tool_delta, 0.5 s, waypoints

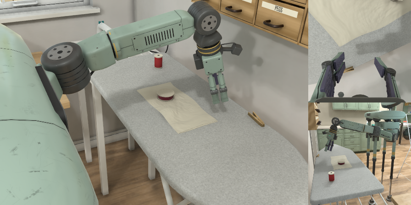R 194 464 902, 27 94 21, -5 -21 98, 72. Camera 1429, 0 49 87, 100 -1 0

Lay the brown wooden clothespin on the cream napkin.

R444462512489489435500
